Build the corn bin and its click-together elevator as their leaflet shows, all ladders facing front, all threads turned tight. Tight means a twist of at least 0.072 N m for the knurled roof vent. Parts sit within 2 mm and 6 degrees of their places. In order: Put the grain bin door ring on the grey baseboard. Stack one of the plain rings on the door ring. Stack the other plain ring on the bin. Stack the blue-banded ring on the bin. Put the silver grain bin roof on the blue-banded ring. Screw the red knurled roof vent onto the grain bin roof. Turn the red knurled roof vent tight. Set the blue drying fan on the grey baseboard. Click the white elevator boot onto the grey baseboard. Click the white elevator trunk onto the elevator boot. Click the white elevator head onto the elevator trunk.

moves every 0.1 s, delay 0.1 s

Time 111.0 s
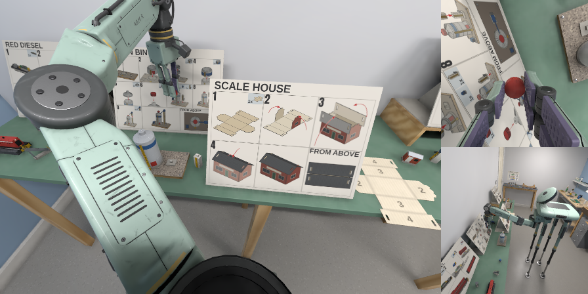C545 R459572391500600500456501410024e447537305 E507545

B497531500
B497529500
B497527501
B498525501
B498522500
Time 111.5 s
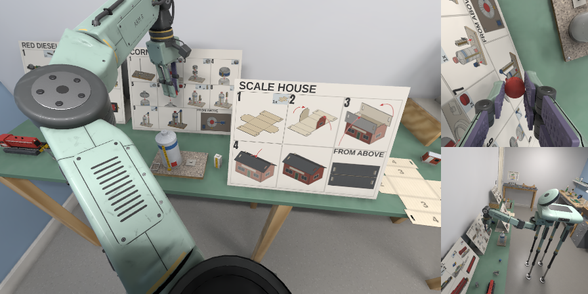C545 R459572391501600500456501410024e447537305 E507545

B498520500
B498518500
B499516500
B499513500
B499511500
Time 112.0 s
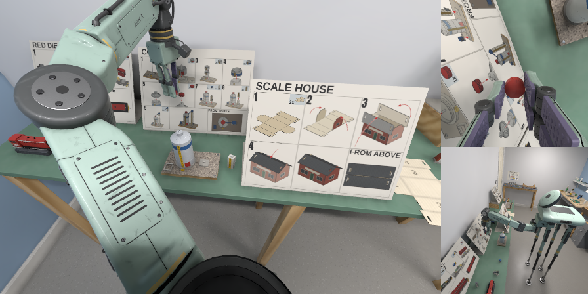C545 R459572391501600500456501410024e448537305 E507545

B499509500
B499506500
B500504500
hold
hold
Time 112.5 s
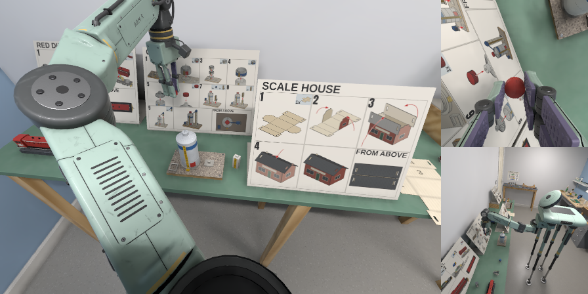C545 R459572391501600500456501410024e447537305 E507545

hold
R501499498500499500500
R504499488500495500500
R509497477500491500500e484497481
R513495465500486500500e478498474
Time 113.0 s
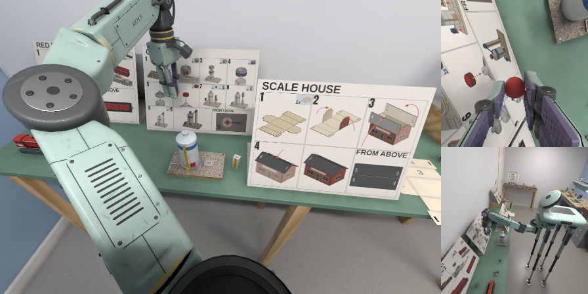C545 R461571386500600501462501407024e444536301 E507545

R516494458500483500500e478495469
R517494455499481499500e478499470
R518493453499480499500e480500471
R518494454499480499500e481505475
R518495455499481499500e483509479
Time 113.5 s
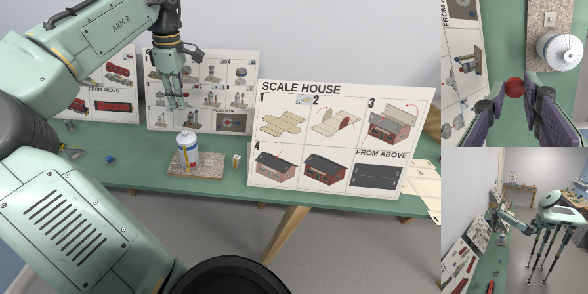C545 R470568363500600502495502400024e433535285 E507545

R516499459499481499500e485511484
R512503467498482499500e489506484
R508510480499486499500
R504515491499491499500
R500512498
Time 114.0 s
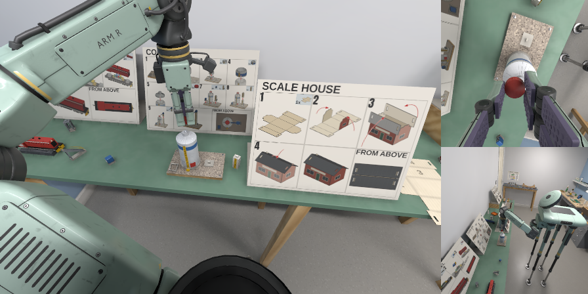C545 R476571349500600501522501402024e427538278 E507545

hold
hold
hold
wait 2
R501500500
R501500501
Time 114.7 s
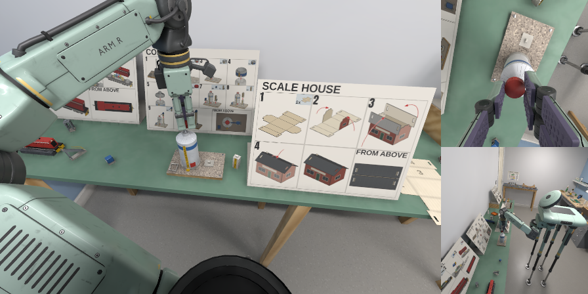C545 R476572349501600501523500403024e427539278 E507545

hold
hold
hold
R499502498500499501500
R497504496
R496504494
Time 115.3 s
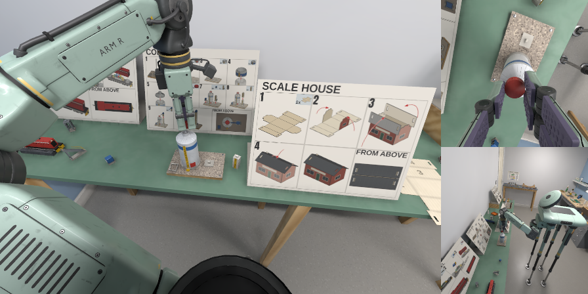C545 R475573348500600501524501403024e426539277 E507545

R496504495499499500500
R497503497
R499503499
R500503500
R500503500
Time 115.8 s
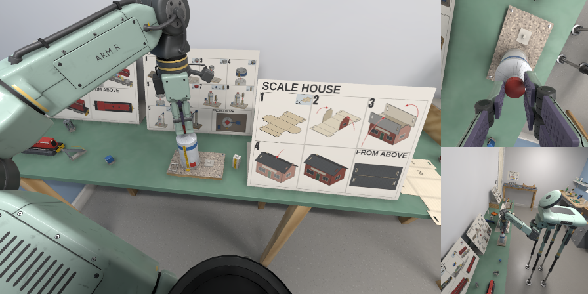C545 R474575347500600500524500403024e426540276 E507545

R500503500
R500503500
hold
hold
R500501500500523500500
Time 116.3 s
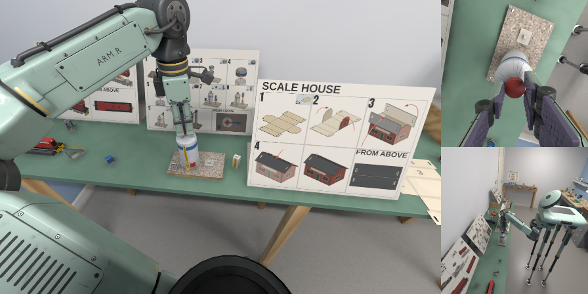C545 R474576347500600500524500403024e425541276 E507545

R500501500500546500500e496519511
R500501500500555500500e497513507
R500501500500557500500e499506504
R500501500500557500500e500500501
R500501500500557500500e500500500
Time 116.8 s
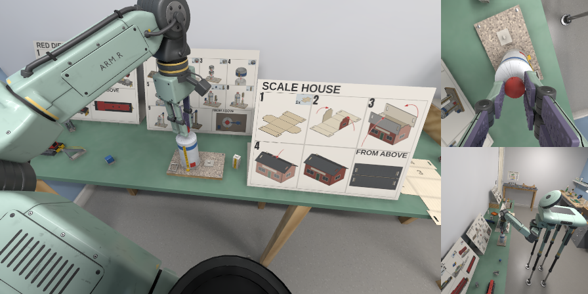C545 R474576347500600500445500417024e424546279 E507545

R501501500500557501500e501499501
R501501500500556501500e501498500
R501501500499557500500e500501501
R500501500499556500500e500500500
R500501500500557500500e500500500
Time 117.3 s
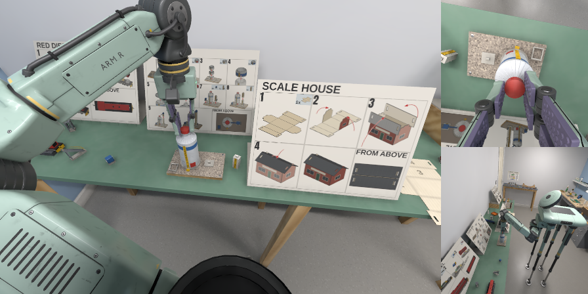C545 R475576347500600500401500516024e424545279 E507545

R501501500500556500500e500499499
R501501500500557500500e500498498
R501501499500556500500e500502501
R500501499500556500500e499503501
R500501499500556500500e499504502
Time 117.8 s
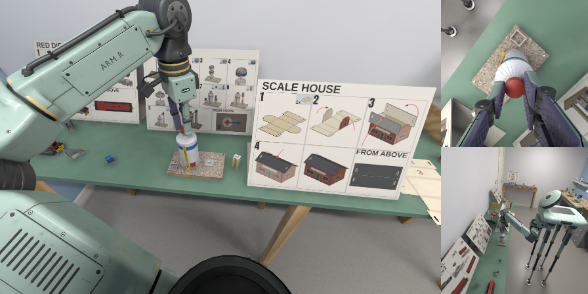C545 R475576347500600500453500588024e424545279 E507545

R500501499500556500500e500499499
R500501499499557500500e500500500
R500501499499556500500e500500500
R500501499500556500500e500499499
R500501499500555500500e499501499
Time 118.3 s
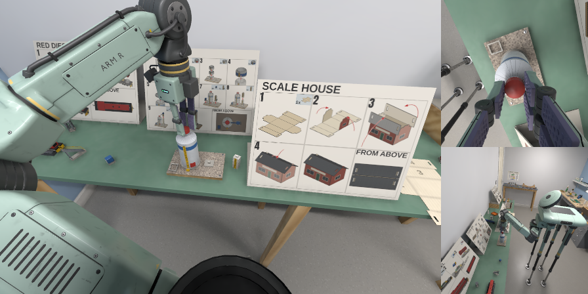C545 R475576347500600500560500580024e424546279 E507545

R500501499500556500500e500499499
R500501499499557500500e500501500
R500501499499557500500e500500500
R500501500499556500500e498508504
R500501500500552500500
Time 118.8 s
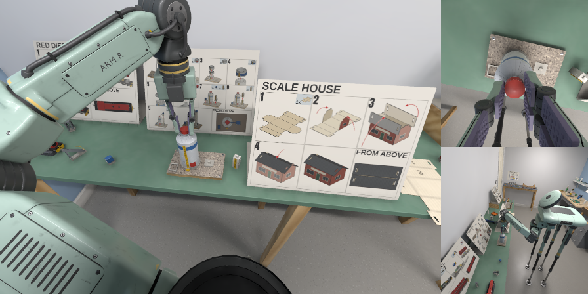C545 R474576347499600500599501489024e424547279 E507545

R500501500500533500500e498514507
hold
R500501499499502500500
hold
hold
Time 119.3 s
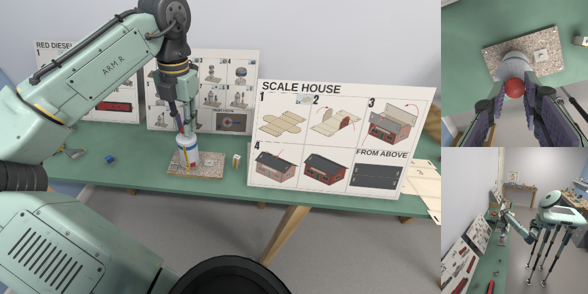C545 R474576347499600500592501461024e423550281 E507545

R500501499500500500508
hold
hold
hold
R500500500500496500500
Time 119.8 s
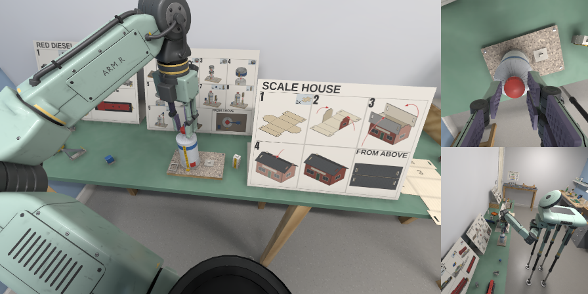C545 R474576347499600500592501460032e423550281 E507545

R500500500500477500500e501491495
R500500500500457500500e503481489
R500499501500448500500
R500499500500446500500e505478487
R500500500501445500500e502488492
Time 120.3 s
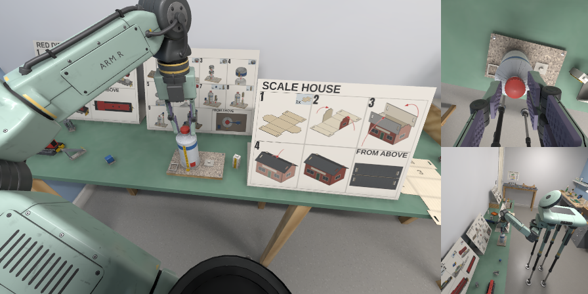C545 R474576347499600499595501531032e425542277 E507545

R500500500501446500500e500495496
R500500501501446500500e500500500
R500500500500445500500e500501501
R500500500500446500500e500500499
R500500500500446500500e500501501
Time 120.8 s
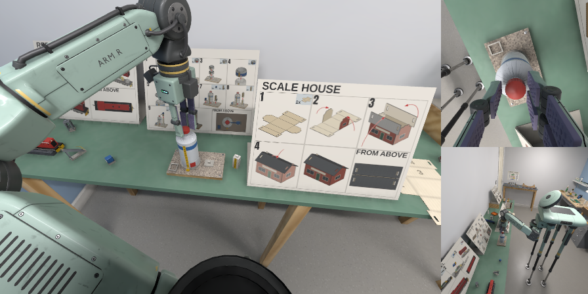C545 R474576347499600500535500594032e425541276 E507545

R500500500500444500500e500500500
R500500500501444500500e499501500
R500500500501445500500e499501500
R500500500500446500500e500499499
R500500500500445500500e500501501
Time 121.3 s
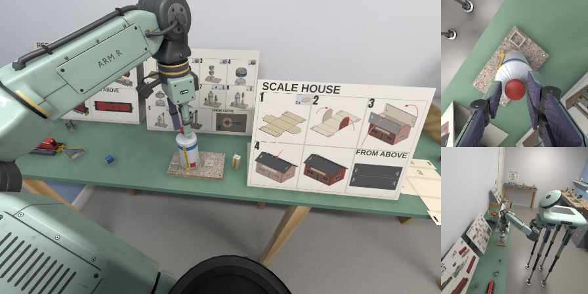C545 R474577347499600500439499579032e425541276 E507545

R500500500500445500500e500500500
R501500500500445500500e500500500
R500500501500445500500e500501501
R500500501500445500500e500499499
R500500500501446500500e499502500
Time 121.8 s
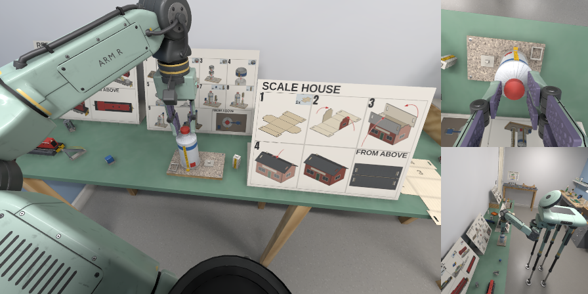C545 R474576347499600500400499490032e425541276 E507545

R500500499501446500500e500500499
R500500500500445500500e500500500
R500500500500445500500e500501501
R500500500500445500500e500499500
R500500500500446500500e500500500
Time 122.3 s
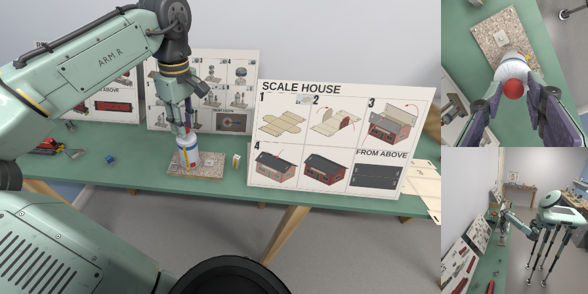C545 R474576347499600500454499411032e425541276 E507545

R500500500501445500500e500499499
R500500500501444500500e501498498
R500500500500448500500e500499500
R500500500500467500500
R500500501500487500500
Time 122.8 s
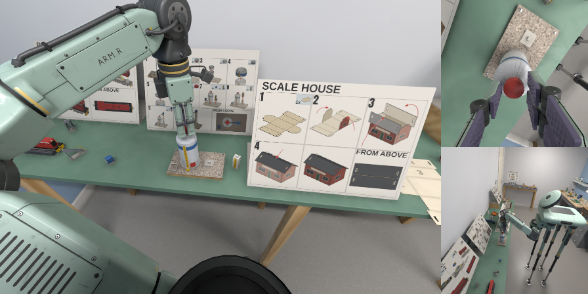C545 R474576347499600500546500411032e425540276 E507545

R500500500
R500500500500500500489
hold
hold
hold
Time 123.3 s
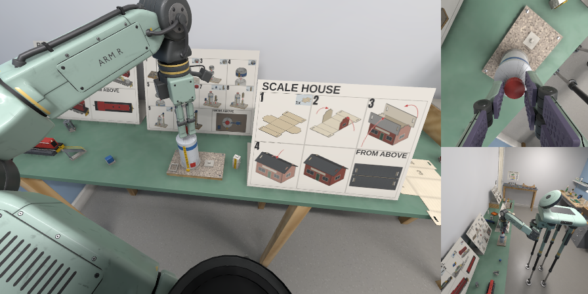C545 R474577347499600500550500414024e425540276 E507545

R501500500500504500500
R501500500500523500500
R501500500500543499500
R500500499500553499500e497513506
R500500499499556500500e499504502
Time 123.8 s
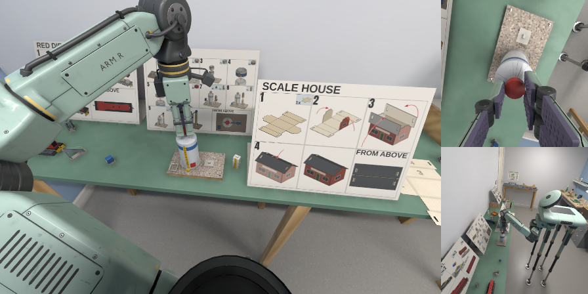C545 R474577347500600500512500401024e424545278 E507545

R500500499499557501500e501500501
R500500499499556500500e500499499
R500500499499556500500e500500500
R500500499499556500500e500498499
R500500499499556500500e499504502
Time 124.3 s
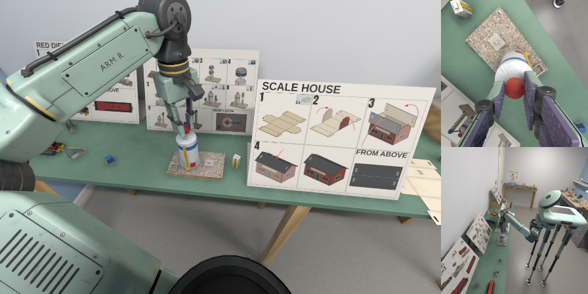C545 R474576347499600500421500438024e424545279 E507545

R500500499500556500500e500501501
R500500499500556500500e500502501
R500500499499557500500e500499499
R500500499499556501500e501498500
R499500499500555501500e500500500
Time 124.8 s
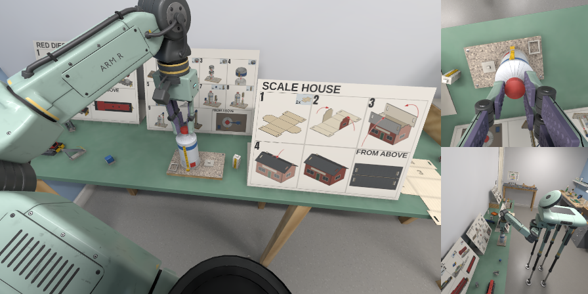C545 R475576347500600500406500535024e424546279 E507545

R499500499500556500500e500498498
R499500500499556500500e500500500
R500500500500555500500e500500500
R500500500500556500500e500498499
R500500500500557500500e500500501
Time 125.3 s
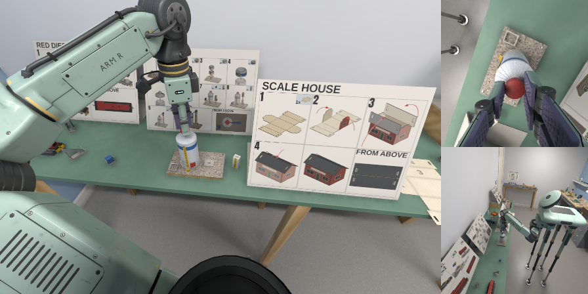C545 R475577347500600500490500600024e424545278 E507545

R500500500500556501500e500502501
R500500500500555500500e500504502
R500500500500555500500e500499499
R500500500500555500500e500499500
R500500500500556500500e500499500
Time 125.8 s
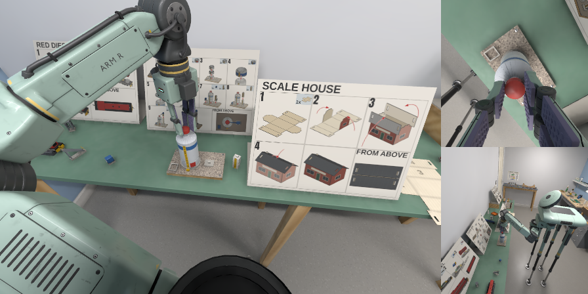C545 R474577347500600500580500560024e424546279 E507545

R500500500500556500500e501498499
R500500500500556500500e500501501
R500500500500555500500e498511506
R500500500500552500500
R500500500499533500500
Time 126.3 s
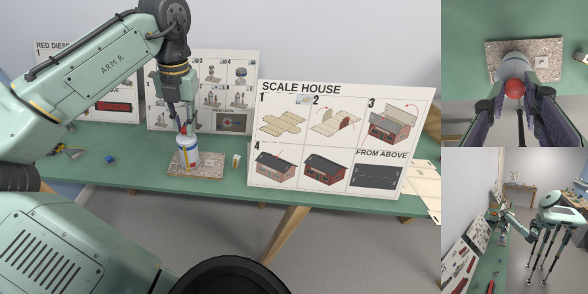C545 R474576347500600500594501465024e423550281 E507545

R500500500499512500500e500503503
R500500500500502500500
hold
R500500500500500500508
hold
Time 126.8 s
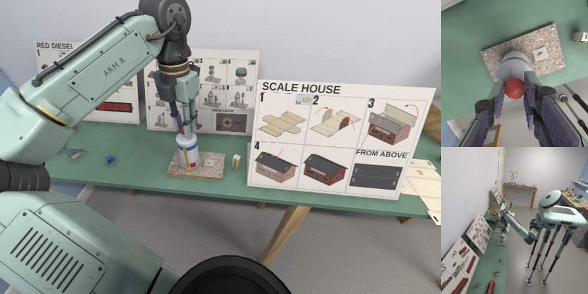C545 R474577347499600500589501455025e423551282 E507545

hold
hold
R500500500500496500500
R500500500500477500500e501491494
R500500500500457500500
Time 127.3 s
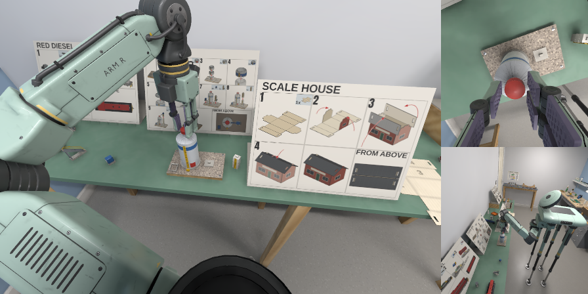C545 R474577347499600500595501468032e424549281 E507545

R500500500500447500500e503479487
R500500500501444500500e505474484
R500499499501444500500e503483489
R500499499500445500500e502492495
R500500500500445500500e500501500
